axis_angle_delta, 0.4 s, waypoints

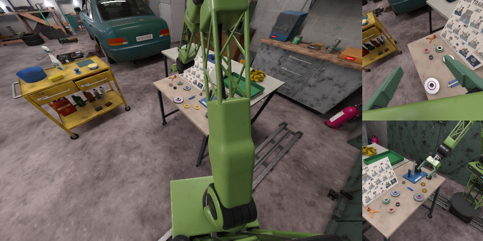R 962 126 310, 77 20 -61, 28 -96 4, 104. Base. Camera 17 187 793, 65 -7 -76, -11 -99 0

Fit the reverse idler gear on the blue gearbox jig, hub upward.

position: 0.0 0.0 0.0
base: -3.7 6.3 -3.5
